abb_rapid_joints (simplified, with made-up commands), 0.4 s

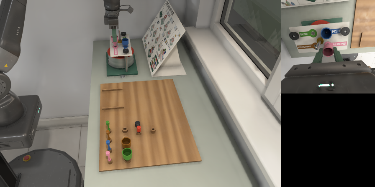R joints -43 45 61 0 74 43, 548 360 184, 0 0 -100, -1 -100 0, 35. Torso joints 458. Base. Camera 541 -761 773, 10 74 -66, 99 -12 0
MoveAbsJ [-42.6,45.1,61.1,0.0,73.9,42.9], v10, fine, tool0;
g_MoveTo 35.1;
Set_torso [457.6];
Set_base [0.0,0.0,0.0];

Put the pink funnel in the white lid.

MoveAbsJ [-42.7,46.2,62.5,-0.1,71.3,43.0], v60, fine, tool0;
g_MoveTo 30.3;
Set_base [-0.1,0.0,0.0];
